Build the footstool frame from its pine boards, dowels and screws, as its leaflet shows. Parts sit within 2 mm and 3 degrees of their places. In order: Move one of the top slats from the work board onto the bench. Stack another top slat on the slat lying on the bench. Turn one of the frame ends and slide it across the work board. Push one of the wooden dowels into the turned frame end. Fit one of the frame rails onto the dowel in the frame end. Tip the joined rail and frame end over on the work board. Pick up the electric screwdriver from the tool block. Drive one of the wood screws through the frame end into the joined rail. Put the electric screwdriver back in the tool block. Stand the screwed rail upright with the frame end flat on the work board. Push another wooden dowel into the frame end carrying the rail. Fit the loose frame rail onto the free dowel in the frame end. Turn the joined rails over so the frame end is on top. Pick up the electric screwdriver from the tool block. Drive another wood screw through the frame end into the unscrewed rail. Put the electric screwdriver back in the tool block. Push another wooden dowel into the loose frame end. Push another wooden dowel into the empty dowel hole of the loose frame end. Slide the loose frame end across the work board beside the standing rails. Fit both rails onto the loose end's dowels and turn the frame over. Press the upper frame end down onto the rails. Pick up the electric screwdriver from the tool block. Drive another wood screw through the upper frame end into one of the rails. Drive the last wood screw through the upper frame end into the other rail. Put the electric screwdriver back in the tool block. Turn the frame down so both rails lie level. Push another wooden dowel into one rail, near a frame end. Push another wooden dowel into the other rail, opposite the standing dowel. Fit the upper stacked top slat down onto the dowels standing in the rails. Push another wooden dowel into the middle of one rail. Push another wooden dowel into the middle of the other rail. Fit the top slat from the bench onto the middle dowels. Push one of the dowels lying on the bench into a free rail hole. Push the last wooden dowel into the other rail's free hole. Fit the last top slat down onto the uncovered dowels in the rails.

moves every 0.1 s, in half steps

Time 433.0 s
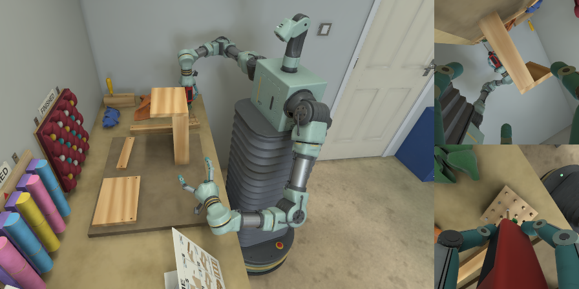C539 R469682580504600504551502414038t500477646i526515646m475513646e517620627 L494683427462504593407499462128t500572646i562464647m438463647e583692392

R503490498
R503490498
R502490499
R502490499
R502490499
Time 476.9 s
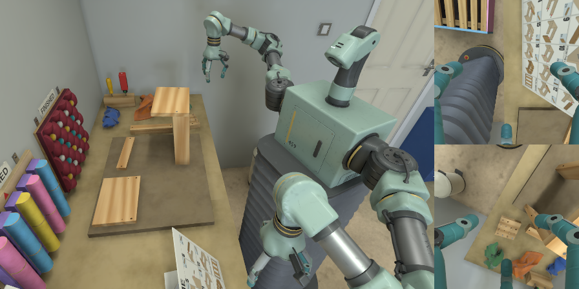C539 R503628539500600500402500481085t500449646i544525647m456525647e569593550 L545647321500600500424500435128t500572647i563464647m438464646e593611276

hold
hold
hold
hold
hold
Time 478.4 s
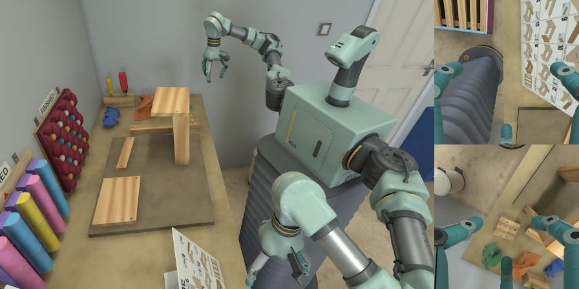C539 R503629540500600500403500474069t500458647i538522647m463521647e569592549 L544647322500600500424500436128t500572647i563464647m438464646e592611275

R489540521500452500500t500512500i489494500m510494500
R482558532500440500500t500512500i489494500m510494500
R476572541500434500500t500512500i489494500m510494500
R473582546501430502500t500512500i489493500m510494500
R471588548501428502500t500512500i489493500m511494500e482532503
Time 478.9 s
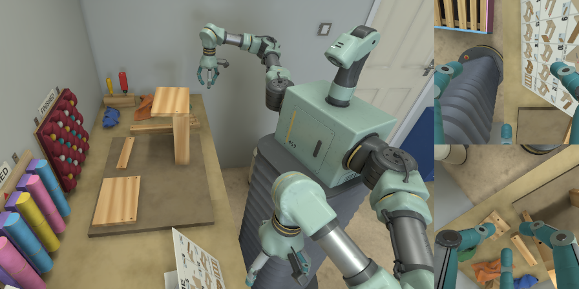C539 R498644548500600500426500433035t500476647i523513647m477513647e567595549 L544647322500600500424500436128t500572647i563464647m438464646e592611275

R471594548501428502500t500503500i495497499m505497500e472536504
R471598548500428500500t500510496i486492493m514492494
R470602549500428500500t500503500i496498500m503498500
R471606548501426502500t500510496i488493494m512493494
R471610548501426502500t500520489i476486483m524486483
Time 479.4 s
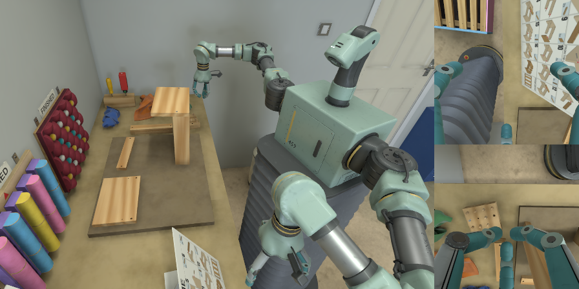C539 R490667559501600500472500404008t500487644i510505643m490506643e561602550 L544647322500600500424500436128t500572647i563464647m438464646e592611275

R473614546501428502500t500503499i496498498m504498498e453538498
R473620544501430502500t500509496i488494493m512493493e445544495 Le498502501
R476622541501432502500t500492505i509506506m491506506e444548490
R482616532501438502500
R487604523501450502500i509506505
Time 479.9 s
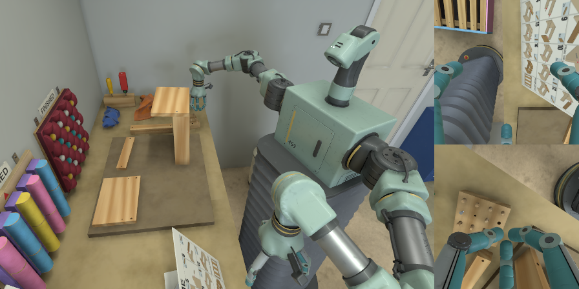C539 R484695568500600500523500403012t500485646i512506645m488507645e549611548 L544647322500600500424499436128t500572647i563464647m438464646e592611275

R494580512501468502500
R499556506501484502500
R503528500t500499500
hold
hold
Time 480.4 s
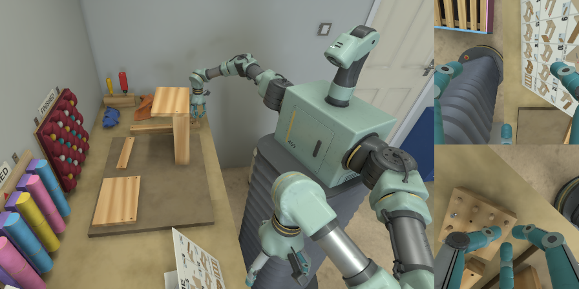C539 R484705569500600500534500406018t500483646i515508646m485508646e543615547 L544647322500600500424500436128t500572647i563464647m438464646e592611275

R504496499500500500500
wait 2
R503512500
R503526500
R502538499
R502538499e484522492
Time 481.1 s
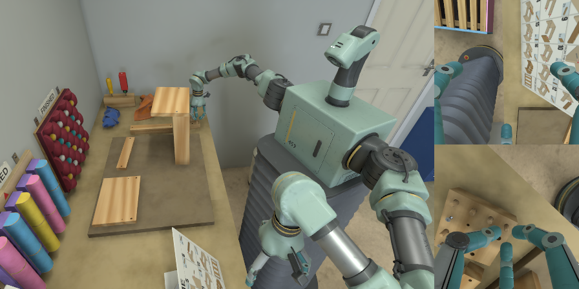C539 R484709569500600500534500406018t500483646i515508646m485508646e542616546 L544647322500600500424500436128t500572647i563464647m438464646e592611275

R503534498
R504526499
R504514499
hold
R502498499
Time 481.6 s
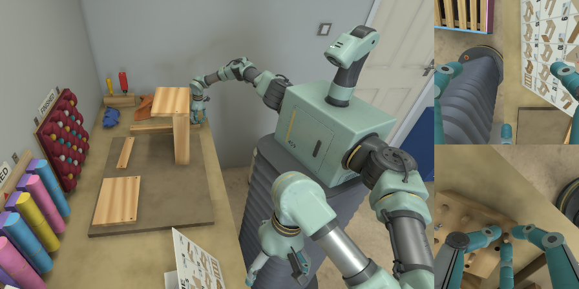C539 R484715569500600500534500406018t500483646i515508646m485508646e540620545 L544647322500600500424500436128t500572647i563464647m438464646e592611275

hold
hold
hold
Rt500505500i496498500m504498500
hold
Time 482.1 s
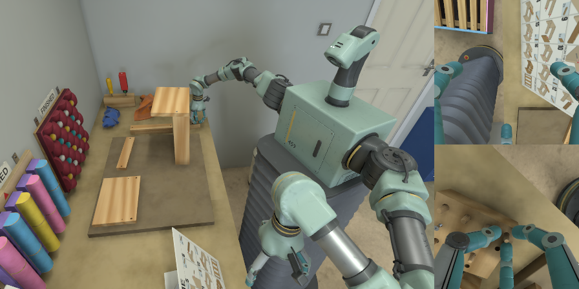C539 R484715569500600500534500406017t500484646i514508646m486508646e539620545 L544647322500600500424500436128t500572647i563464647m438464646e592611275

hold
Rt500505500i496498500m504498500
Rt500505500i496498500m504498500
Ri496498500m504498500
Rt500501500i499499500m501500500
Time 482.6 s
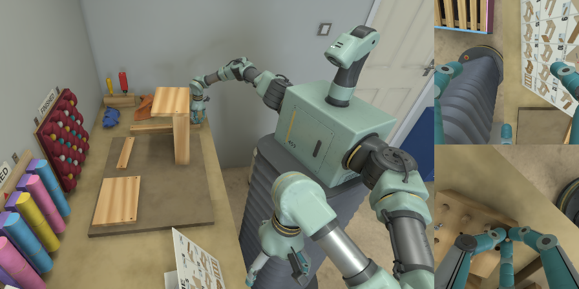C539 R484715569500600500534500406005t500491647i510506647m490506647e539619545 L544647322500600500424500436128t500572647i563464647m438464646e592611275

Rt500503498i495497497m505497497
Rt500507496i491495494m509495494
Ri491494494m510494494
Rt500507496
Ri492495495m509495495
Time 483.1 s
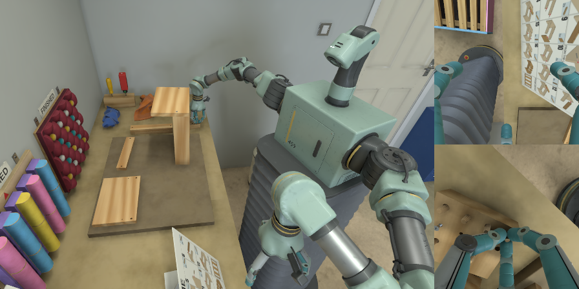C539 R484715569500600500534500406003t500491646i509505646m491505646e539620545 L544647322500600500424500436128t500572647i563464647m438464646e592611275

hold
hold
hold
R503492500t500508496i490495494m511494494
R503490500t500510495i487493492m513493492
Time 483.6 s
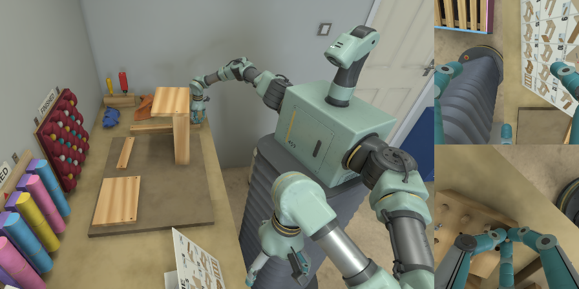C539 R484715569500600500534500406003t500491646i509505646m491505646e540620545 L544647322500600500424500436128t500572647i563464647m438464646e592611275

R504484499t500511494m514492491
R503480498i487492492
R503474498
R502472499
R503472500
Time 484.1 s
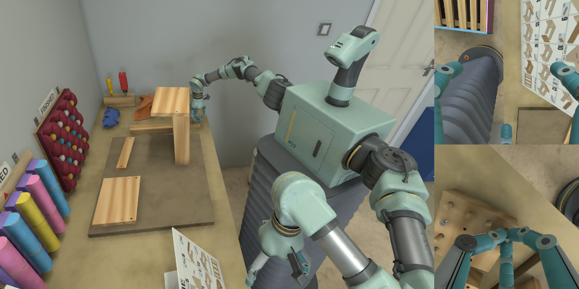C539 R484711569500600500534500406002t500492646i509505646m491505646e541618546 L544647322500600500424500436128t500572647i563464647m438464646e592611275

R503474500
R502482499
R503490498
hold
hold
hold
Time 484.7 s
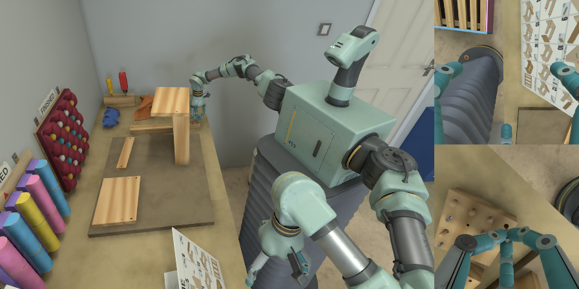C539 R484708569500600500534500406002t500492646i509505646m491505646e542616546 L544647322500600500424500436128t500572647i563464647m438464646e592611275

R496474501
R487450503
R470414503500502503500
R457388503498502504500
R444364500498504507500i486493491m514493491e480470498
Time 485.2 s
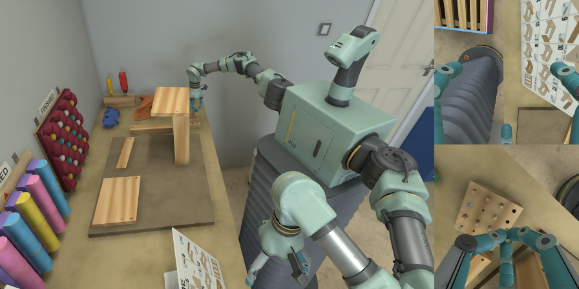C539 R478693570498600499533500405002t500492646i509504646m491504646e542612547 L544647322500600500424500436128t500572647i563464647m438464646e592611275

R439352497498504507500e475470494
R436346489496506508500e468474492
R438344485496506508500
R439344477495506509500
R441346467493504511500
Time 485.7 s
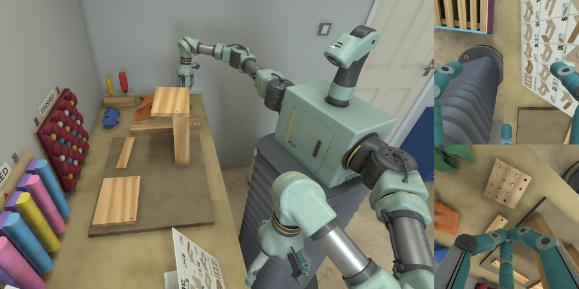C539 R464660568492600497529499404002t500492646i509504646m491504646e535606545 L544647322500600500424500436128t500572647i563464647m438464646e592611275

R448348452493504513500
R455352439491504515500
R465360419489502516500i486494492
R477372402487500515500m514494492
R491392378485498517500
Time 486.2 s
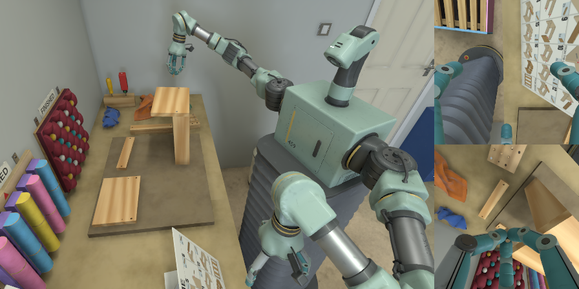C539 R454630551481598489528495404002t500492646i509505646m491504646e528601541 L544647322500600500424500436128t500572647i563464647m438464646e592611275

R505410362485498517500
R518434350487496515500
R527452342487496515500
R532474339487494513500
R534486335487494513500
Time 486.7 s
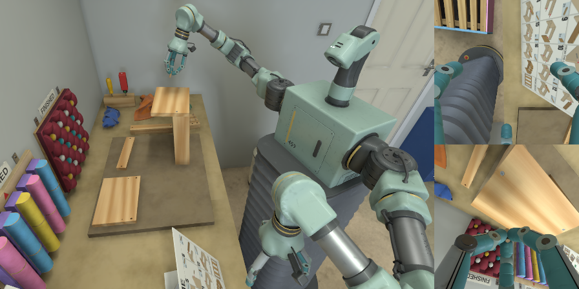C539 R458618518470593480531490406002t500492646i509505646m491504646e532602543 L544647322500600500424500436128t500572647i563464647m438464646e592611275

R534500335489494509500
R532508333491494507500
R528520334492494503500
R525526334494494502500
R521534334496494498500
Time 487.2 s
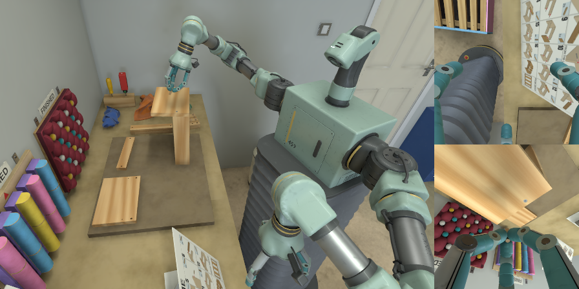C539 R463621482467591474535487407002t500492646i509505646m491504646e527603541 L544647322500600500424500436128t500572647i563464647m438464646e592611276

R516540335498494497500
R507548340499494496500
R500554343504494495500e389504416
R488560347505496491500e382508400
R478564350507498489500e382508381
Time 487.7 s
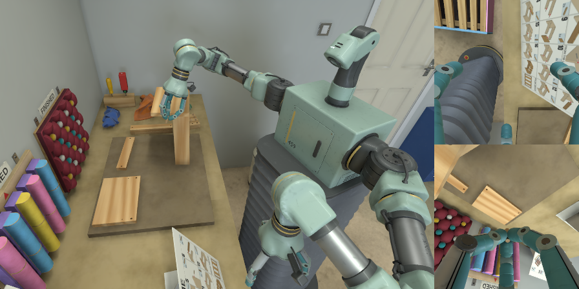C539 R463633447472593475538487408002t500492646i509505646m491504646e504604526 L544647322500600500424500436128t500572647i563464647m438464646e592611276

R466570355510498487500e389510371
R458578361512498486500e401514362
R448582368513500485500
R442588376513502485500
R436596385515502483500
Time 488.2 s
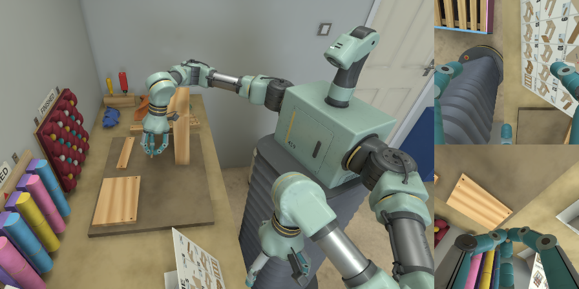C539 R452652417484598485537491407002t500492646i509505646m491504646e483607496 L544647321500600500424500436128t500572647i563464647m438464646e592611275

R433604395515502483500
R432614406516502485500t500509495i485494491m515494491
R432622416516502485500
R438632429515502486500
R445638442511502489500
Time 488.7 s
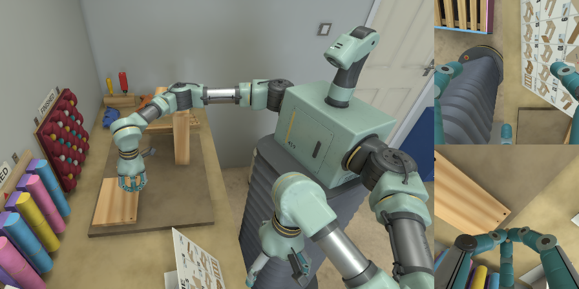C539 R438679397497600497535498406002t500492646i508505646m492505646e476617463 L544647321500600500424500436128t500572647i563464647m438464646e592611275

R461638462508502494500
R474630477505500496500
R487604493
R496576501
R500540503
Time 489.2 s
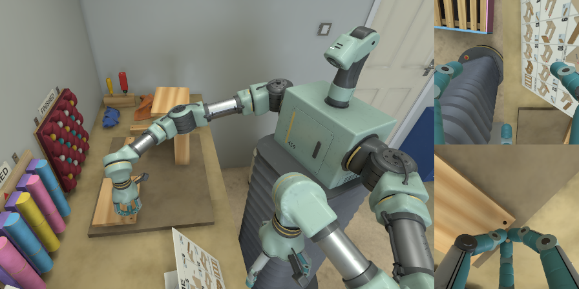C539 R433703393500600500534500406002t500492646i508505646m492505646e479630445 L544647321500600500424500436128t500572647i563464647m438464646e592611275

R502516503
hold
hold
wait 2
R502496506
hold
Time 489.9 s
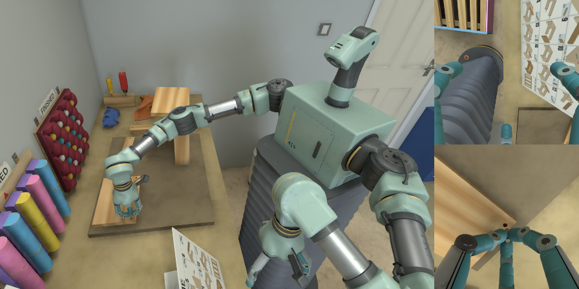C539 R433704393500600500534500406002t500492646i508505646m492505646e479632445 L544647321500600500424500436128t500572647i563464647m438464646e592611275

hold
hold
R501500504
R501504504
R501508504
R502510503
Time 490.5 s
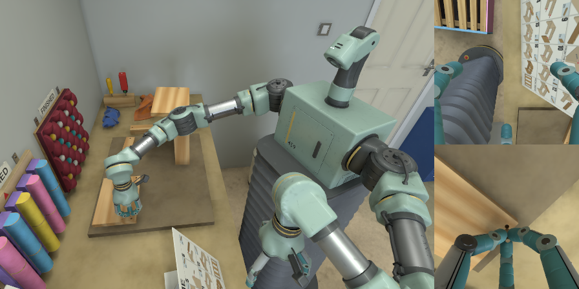C539 R432705394500600500534500406002t500492646i508505646m492505646e480632445 L544647321500600500424500436128t500572647i563464647m438464646e592611275

R502512503
R504516502
R504516502
R504514502
R502508503
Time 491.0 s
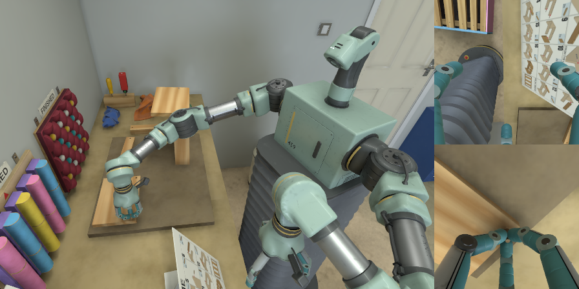C539 R432709394500600500534500406002t500492646i508505646m491505646e480634444 L544647321500600500424500436128t500572647i563464647m438464646e592611275

hold
hold
hold
R502500503t500507497i489495494m512496494
R502496503t500502499i496498498m504499498
R502484503t500499500i501500500m499500500
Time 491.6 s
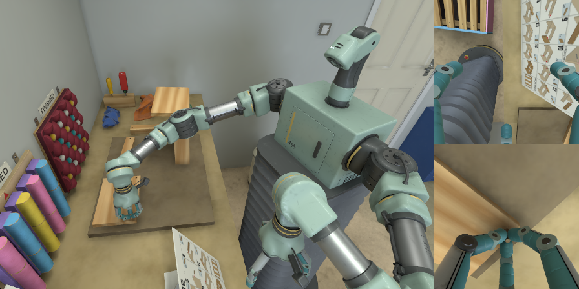C539 R432709394500600500534500406003t500492646i509505646m491505646e480634443 L544647321500600500424500436128t500572647i563464647m438464646e592611275

R504472502t500498500i502501500m498501500
R504466499t500497500i502502500m498501500
R506468495t500496500i503502500m497502500
R510480487t500494500i504502500m496502500
R511486481m497502500
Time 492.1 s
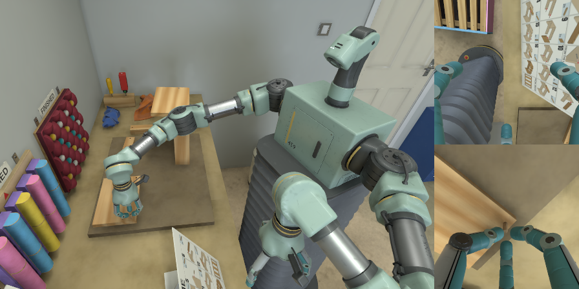C539 R433704392500600500534500406013t500486646i513507646m487507646e479631445 L544647321500600500424500436128t500572647i563464647m438464646e592611275

R511494481
R507498489t500498501i501501501
R505504496
R504512499
R504518502
